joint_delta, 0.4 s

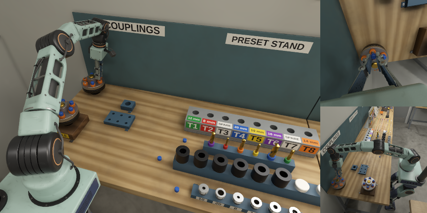R joints -23 62 -27 47 37 76 83, 679 205 126, -3 20 -98, -99 -11 1, 17. Torso joints 405. Base. Camera -225 -414 797, 72 21 -66, 28 -96 -1

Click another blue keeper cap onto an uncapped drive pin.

R503503503498503496497483 B500500500
